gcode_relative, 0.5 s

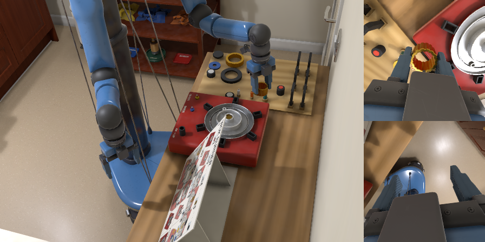R 402 -487 146, 4 -3 -100, -34 -94 2, 94. L 596 86 151, 12 -6 -99, -47 -88 0, 47. Base. Camera 1167 -1031 1259, -46 52 -71, 80 60 -8

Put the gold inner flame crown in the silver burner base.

T2 G91 G1 X-38.7 Y-124.1 Z3.4 A-0.1 B-0.2 C-2.7 S36.6
